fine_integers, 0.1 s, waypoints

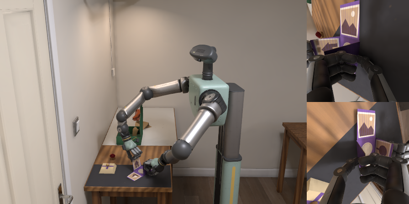R 510 -34 60, -31 28 -91, -66 63 41, 0, tips 0 0 145, 23 11 108, 0 12 109, -23 11 108. L 424 47 18, 50 -48 -72, -53 49 -69, 0, tips 0 0 145, 23 -11 108, 0 -11 108, -23 -11 108. Base. Camera 569 1810 1073, -9 -95 -31, -99 10 0
51025,-3409,6048,11516,-26730,-5758,0,0,-40,14536,2303,1120,10847,0,1168,10853,-2303,1090,10844,42444,4714,1822,-10655,24513,-9887,0,0,-1,14497,2303,-1082,10839,0,-1094,10816,-2303,-1083,10839,0,0,0

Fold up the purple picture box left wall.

49457,-1970,5224,11170,-25916,-7459,1,0,50,14438,2303,1090,10874,0,1277,10975,-2303,1131,10888,42439,4730,1800,-10650,24414,-9940,0,0,66,14512,2303,-1127,10906,0,-1154,10782,-2303,-1127,10906,26,-44,0
